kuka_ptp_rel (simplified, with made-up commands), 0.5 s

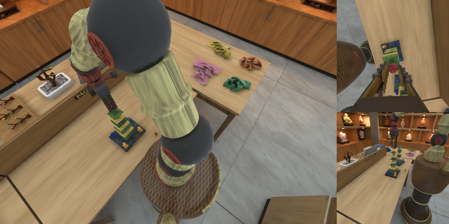R joints 16 -4 27 111 0 47 -83, 450 -121 1172, -1 0 -100, 92 -39 -1, 28. Torso joints 358. Base. Camera 4 130 1832, 21 -45 -87, -90 -43 0

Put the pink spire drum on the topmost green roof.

PTP_REL {A1 -0.23, A2 0.35, A3 1.26, A4 0.96, A5 0.02, A6 -2.60, A7 0.21}
GRIP(19.1)
